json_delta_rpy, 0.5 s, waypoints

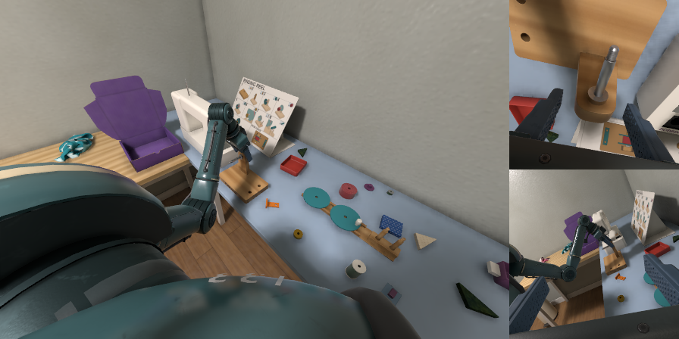R 363 -256 354, 24 97 -7, 93 -25 -27, 110. L 536 374 121, 36 -8 -93, 26 96 3, 70. Base. Head 32 43. Camera 100 44 537, 62 39 -68, 53 -85 0

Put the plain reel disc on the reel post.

{"left": {"position": {"x": 6.2, "y": -42.5, "z": 47.1}, "rotation": {"roll": -5.9, "pitch": -18.9, "yaw": -11.4}, "grip": 1.00}, "base": {"forward": 0.0, "left": -0.1, "turn_left": 0.0}}
